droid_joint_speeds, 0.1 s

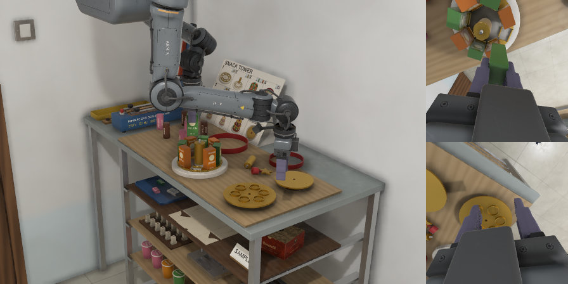R joints -9 -5 26 95 6 -85 15, 332 -399 158, 0 0 -100, -74 -67 0, 57. L joints 48 15 -94 100 -81 -43 138, 267 21 225, 1 0 -100, -57 -82 0, 27. Torso joints 786. Base. Camera -783 -1630 935, 53 76 -38, 82 -57 1

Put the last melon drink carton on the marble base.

[-0.01, -0.01, -0.01, 0.02, 0.00, -0.01, 0.01, 0.39, 0.20, -0.23, -0.50, -0.25, 0.48, 0.15, -0.32, 0.74, -0.005, 0.000, 0.000, 0.00]
